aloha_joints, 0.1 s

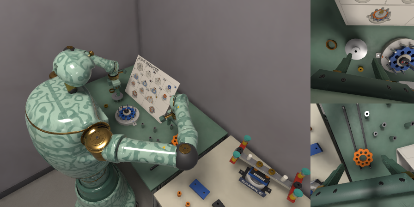R joints 107 54 -101 112 -118 102 -154, 446 -252 163, 0 0 -100, 0 100 0, 110. L joints 89 69 -94 128 111 -100 81, 369 288 95, 0 0 -100, -16 -99 0, 60. Torso joints 336. Base. Camera -17 -697 1002, 42 57 -71, 80 -59 0
[1.549, 1.200, -1.636, 2.237, 1.942, -1.737, 1.420, 0.54, 1.865, 0.946, -1.770, 1.962, -2.053, 1.782, -2.692, 1.00, 0.336, 0.000, 0.000, 0.000]

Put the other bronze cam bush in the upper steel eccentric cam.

[1.480, 1.325, -1.609, 2.133, 1.903, -1.678, 1.051, 0.54, 1.865, 0.945, -1.771, 1.962, -2.053, 1.782, -2.693, 1.00, 0.336, 0.000, 0.000, 0.000]
